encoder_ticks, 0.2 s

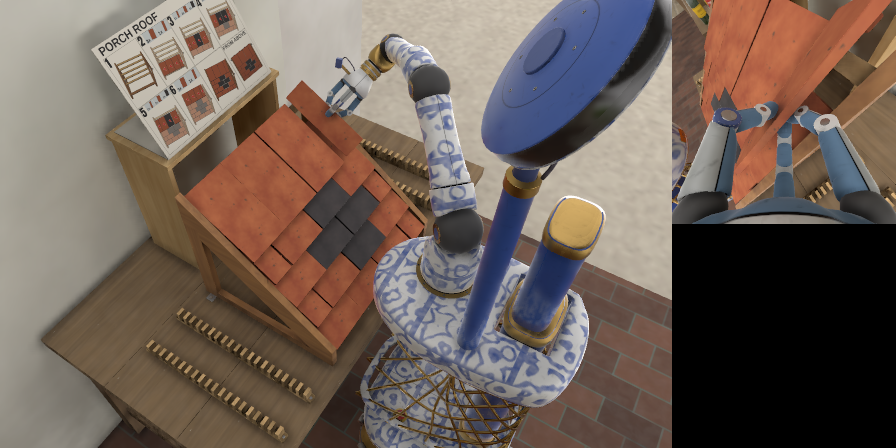R joints 45 49 -2 66 53 92 16, 558 -239 1086, 38 74 -55, 42 -67 -61, 4, tips 0 -15 145, 2 5 145, -7 5 143. Torso joints 569. Base. Camera -151 847 2173, 34 -53 -78, -85 -53 -1
2564,2601,2024,2795,2651,3097,2227,4,0,-15,145,2,5,145,-7,5,143,569,0,0,2048

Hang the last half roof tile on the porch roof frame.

2565,2623,2033,2785,2658,3085,2195,30,0,13,126,-27,-16,113,22,-12,116,570,0,0,2048
